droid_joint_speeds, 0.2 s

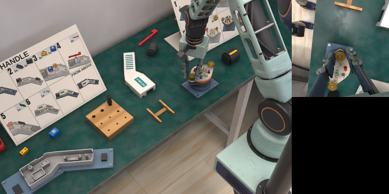R joints 0 35 -15 113 16 33 36, 467 -95 104, 0 0 -100, 88 48 0, 31. Torso joints 380. Base. Camera -213 609 1116, 53 -37 -76, -62 -79 -4

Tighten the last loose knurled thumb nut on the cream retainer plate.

[0.17, -0.02, 0.22, 0.00, -0.25, -0.03, -0.78, 0.83, 0.000, 0.000, 0.000, 0.00]
